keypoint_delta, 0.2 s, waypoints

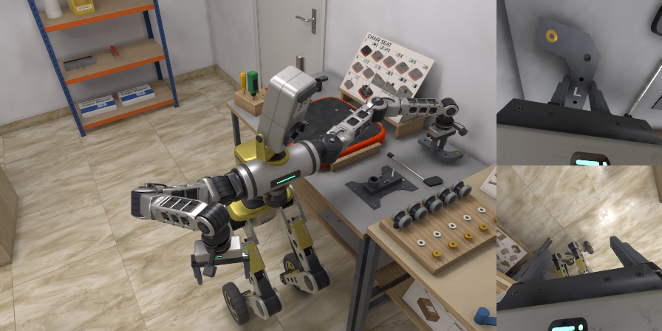R -124 856 631, 0 100 0, -100 0 -10, 110. L 737 1085 1405, 0 100 0, -91 0 -41, 35. Base. Camera 1127, -4 62 78, 100 7 0

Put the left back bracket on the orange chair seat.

R500500500 L469483470506500514494500486 B500500500
